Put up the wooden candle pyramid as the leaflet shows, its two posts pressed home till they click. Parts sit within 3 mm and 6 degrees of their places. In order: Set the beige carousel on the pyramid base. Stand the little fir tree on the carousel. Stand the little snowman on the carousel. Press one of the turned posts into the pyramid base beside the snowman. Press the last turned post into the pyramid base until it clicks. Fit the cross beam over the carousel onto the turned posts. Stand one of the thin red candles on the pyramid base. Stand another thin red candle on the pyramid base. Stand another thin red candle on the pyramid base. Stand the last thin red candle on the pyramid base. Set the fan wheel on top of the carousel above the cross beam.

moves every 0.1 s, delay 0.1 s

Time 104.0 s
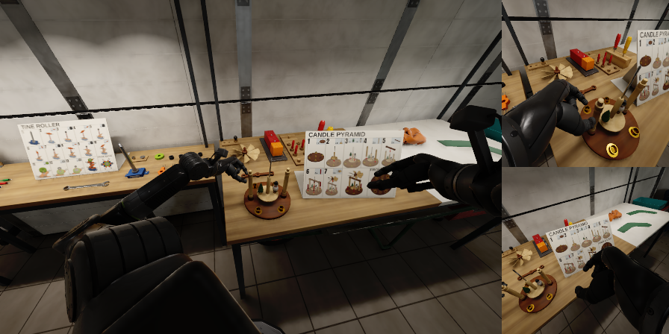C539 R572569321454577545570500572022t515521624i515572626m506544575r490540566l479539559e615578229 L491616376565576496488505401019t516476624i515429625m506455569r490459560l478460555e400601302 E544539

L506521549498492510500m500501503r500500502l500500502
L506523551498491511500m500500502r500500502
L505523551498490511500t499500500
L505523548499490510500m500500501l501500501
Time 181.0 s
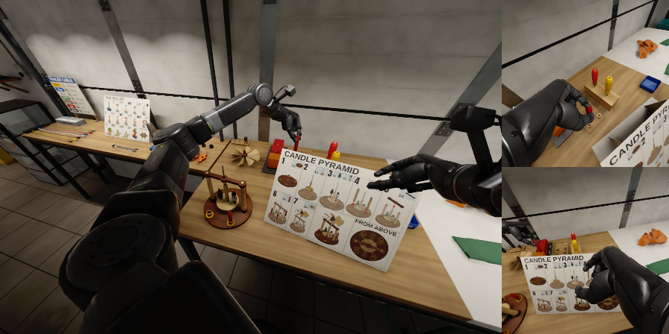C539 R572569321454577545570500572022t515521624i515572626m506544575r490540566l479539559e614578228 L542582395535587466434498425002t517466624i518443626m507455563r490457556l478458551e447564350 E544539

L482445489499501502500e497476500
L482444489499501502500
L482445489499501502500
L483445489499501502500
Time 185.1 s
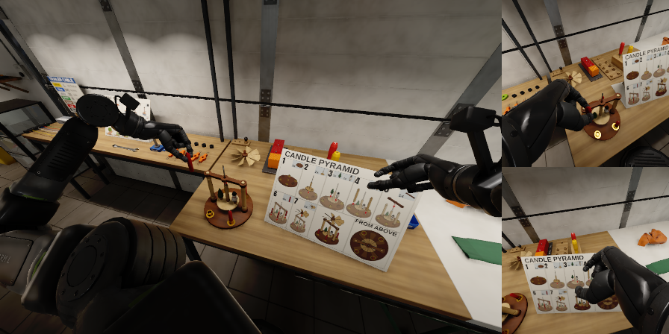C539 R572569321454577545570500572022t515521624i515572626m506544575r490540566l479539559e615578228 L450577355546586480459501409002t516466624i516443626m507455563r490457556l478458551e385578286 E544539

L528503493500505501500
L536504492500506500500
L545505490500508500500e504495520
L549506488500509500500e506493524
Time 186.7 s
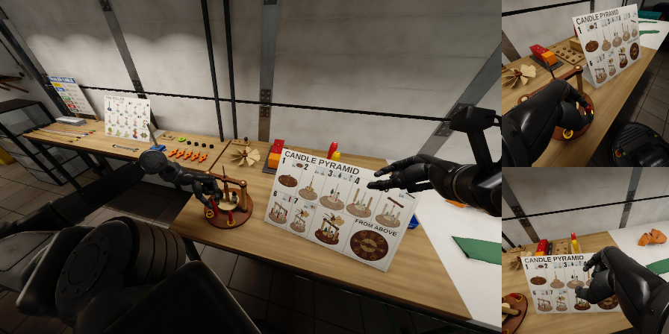C539 R572569321454577545570500572022t515521624i515572626m506544575r490540566l479539559e615578228 L466615340536584459428497431002t516466624i516443626m507455563r490457556l478458551e385580281 E544539

L478517526503486502500e501505493
L487520517503488501500
L494519508503491501500
L499514503502494501500
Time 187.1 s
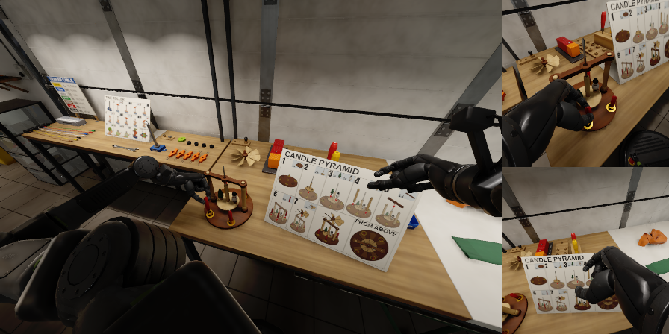C539 R572569321454577545570500572022t515521624i515572626m506544575r490540566l479539559e615578228 L456623351542586470443499418002t516466624i516443626m507455563r490457556l478458551e385583278 E544539

L501507500
hold
hold
hold
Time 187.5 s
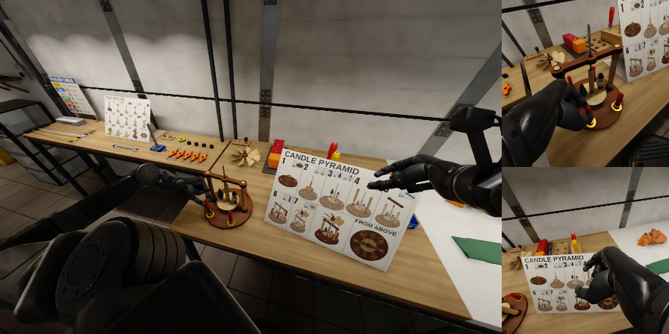C539 R572569321454577545570500572022t515521624i515572626m506544575r490540566l479539559e615578228 L455628352543587474447500415002t516466624i516443626m507455563r490457556l478458551e385583276 E544539

L501500499501499500500
L502502500502499498500e500500497
L503502500e499499498
L502501500e500500501
Le500499502
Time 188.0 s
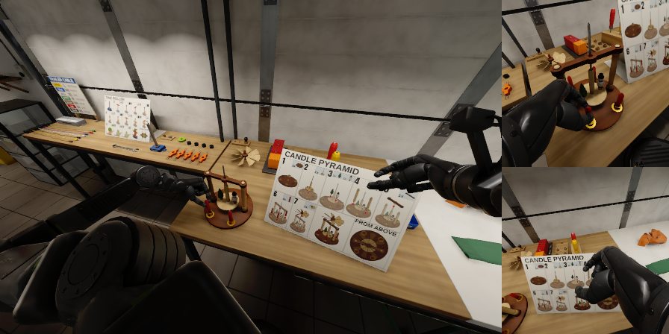C539 R572569321454577545570500572022t515521624i515572626m506544575r490540566l479539559e615578228 L456628352544586476448503415002t516466624i516443626m507455563r490457556l478458551e385583275 E544539

L501501500e498494501
L501503500e499496502
L501504499e500499501
L501505500e500501500
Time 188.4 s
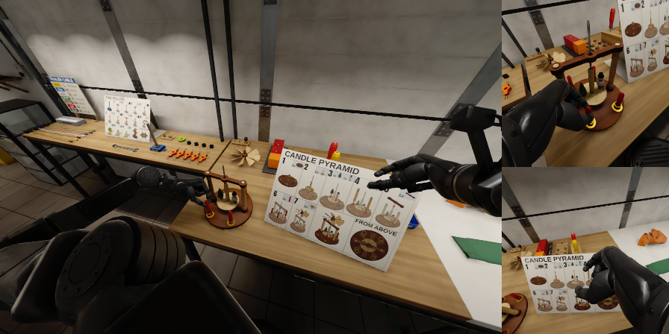C539 R572569321454577545570500572022t515521624i515572626m506544575r490540566l479539559e615578229 L456629352544586476448503415002t515466624i516443626m507455563r490457556l478458551e385582276 E544539

L501505500e500501500
L501505500e500501500
L501504500
L501504500
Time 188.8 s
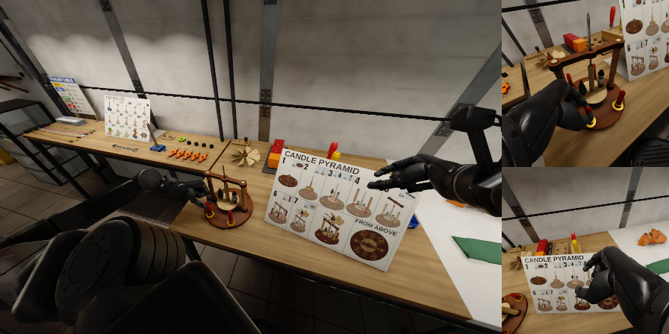C539 R572569321454577545570500572022t515521624i515572626m506544575r490540566l479539559e615578229 L456632352544586476448503415002t515466624i516443626m507455563r490457556l478458551e385582276 E544539

L501505500
L501504499
L501502499
L501502499500500500500
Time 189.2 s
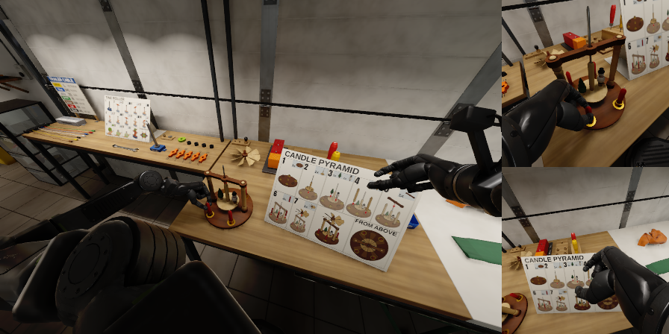C539 R572569321454577545570500572022t515521624i515572626m506544575r490540566l479539559e615578229 L456633352545586476448503415002t516466624i516443626m507455563r490457556l478458551e385582276 E544539

L501502500
L501499500
hold
hold
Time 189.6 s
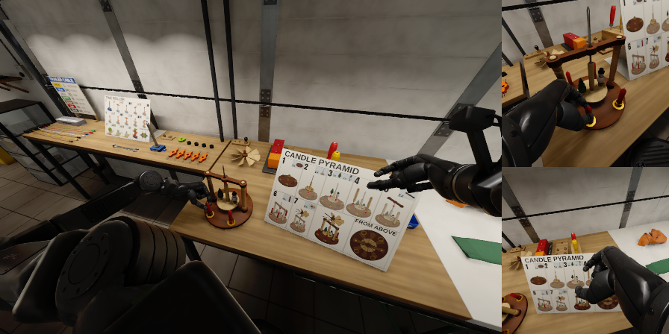C539 R572569321454577545570500572022t515521624i515572626m506544575r490540566l479539559e615578229 L456633353545586476448503415002t516466624i516443626m507455563r490457556l478458551e385582276 E544539

hold
hold
hold
Lt499488497i502514495
L501499499t500497499i501504499
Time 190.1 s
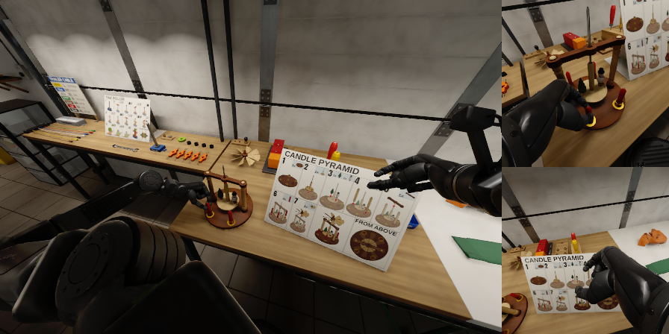C539 R572569321454577545570500572022t515521624i515572626m506544575r490540566l479539559e615578229 L456633352545586476448503415002t516466624i516443626m507455563r490457556l478458551e385582276 E544539

Lt500501500i500499500
L501499500i500498500
L501498500t500501500i500498500
L500496501t500502500i500498500
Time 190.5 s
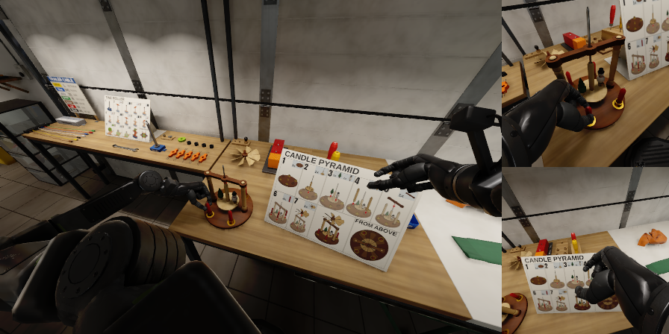C539 R572569321454577545570500572022t515521624i515572626m506544575r490540566l479539559e615578229 L456633352545586476448503415005t516468625i516441626m507455563r490457556l478458551e385582276 E544539

L497492502t500506499i499493499m500500502r500501502l500501501
L494486503t500508500i499491500m500501505r500502504l501502503
L492477503t500505500i499493500m500503506r500503505l501502506
L492469503m499501506r500501506
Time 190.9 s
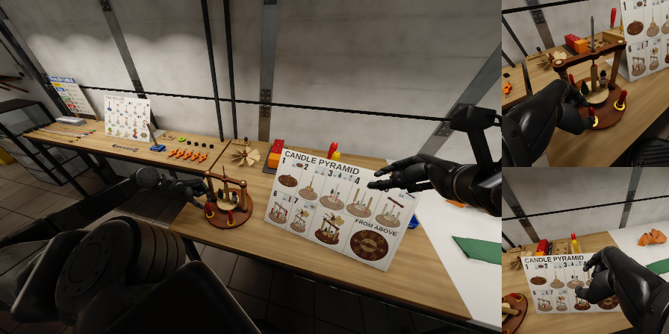C539 R572569321454577545570500572022t515521624i515572626m506544575r490540566l479539559e615578228 L454629353545586476448503415015t515474624i515433626m507456566r490459559l478460553e385581276 E544539

L496462497
L502457489m500499504r500499503l500500502e497491491
L506454484m500499503r500500502l500500502e498492490
L508452482m500500502r500500502
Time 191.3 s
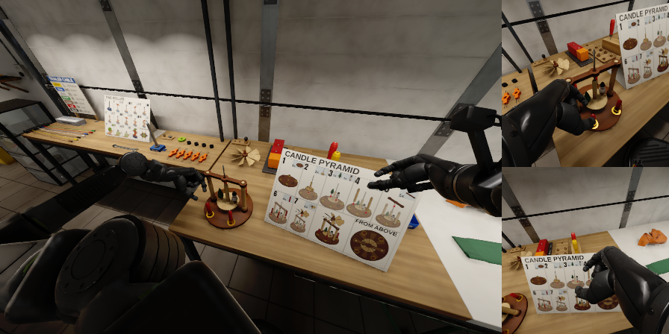C539 R572569321454577545570500572022t515521624i515572626m506544575r490540566l479539559e615578228 L452613351545586476448503415016t515475624i515431626m506457571r490459564l478460558e383577273 E544539

L508457483m500500502
L507464485r500501501
L506474490
L505482494
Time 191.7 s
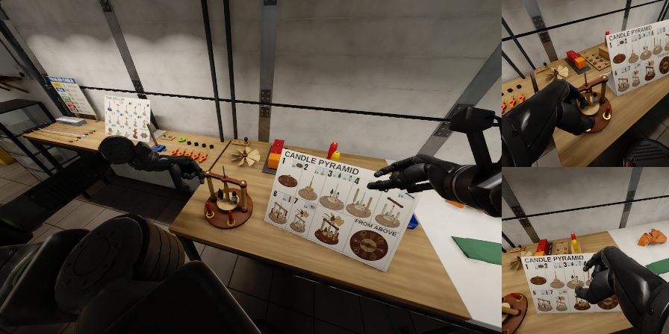C539 R572569321454577545570500572022t515521624i515572626m506544575r490540566l479539559e615578229 L455597345544586476448503415016t515475624i515431626m506457574r490460566l478460559e382573270 E544539

L503491497
hold
hold
L502499500
hold
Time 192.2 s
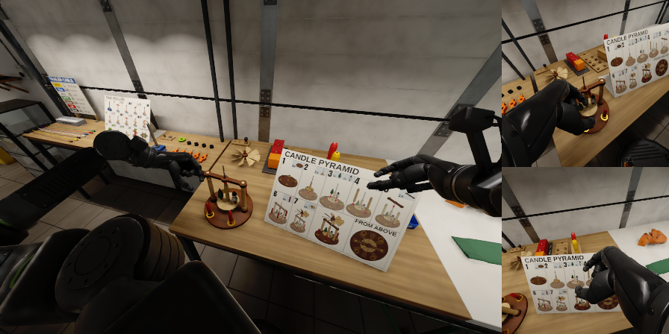C539 R572569321454577545570500572022t515521624i515572626m506544575r490540566l479539559e615578229 L455594343545586476448503415016t515475624i515431626m506457574r490460566l478460559e382572270 E544539

hold
L501499500
B501504500
B503514500
B505527500
B507538500
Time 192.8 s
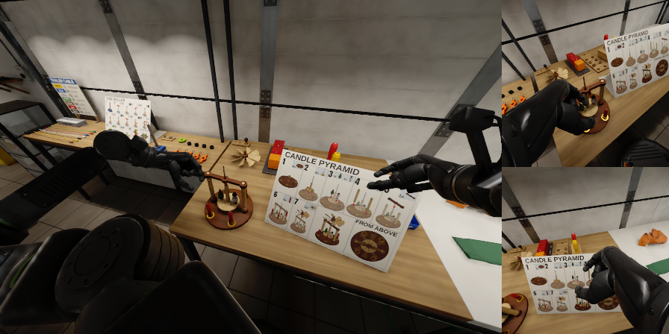C539 R572569321454576545570500572022t515521624i515572626m506544575r490540566l479539559e613578230 L455593344544586476448503415016t515475624i515431626m506457574r490460566l478460559e381572272 E544539

B508543500
B508540500
B506531500
B503517500
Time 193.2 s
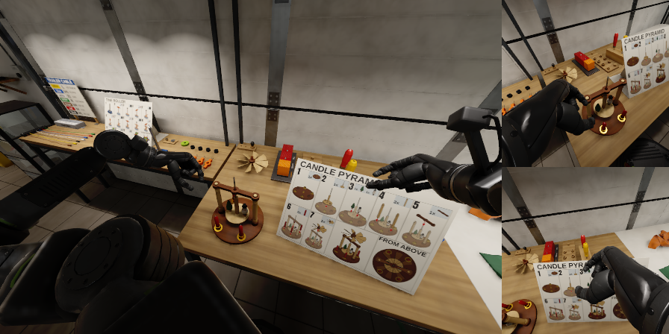C540 R572569321454577544570500572022t515521624i515572626m506544575r490540566l479539559e616578227 L456594343545586475448503415016t515475624i515431626m506457574r490460566l478460559e383572269 E544539

hold
hold
hold
hold
